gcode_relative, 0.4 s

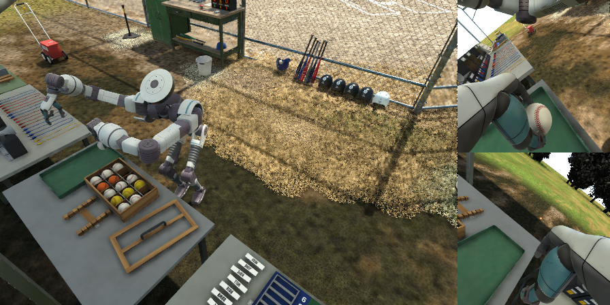R 530 -594 339, 1 1 -100, 99 -16 0, 50, tips 21 10 153, 21 106 155, 9 54 93. L 443 -373 124, 1 0 -100, 42 91 0, 43, tips 22 -14 153, 21 -101 154, 9 -55 80. Base. Camera 1503 1026 1355, -69 -27 -67, -35 94 -1

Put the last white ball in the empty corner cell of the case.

T1 G91 G1 X0.0 Y0.0 Z0.0 A0.0 B0.0 C0.0 S50.0
T2 G91 G1 X33.6 Y73.8 Z27.8 A0.1 B0.0 C4.7 S28.1
T2 M100 (middle) 0.0 -0.8 -1.7
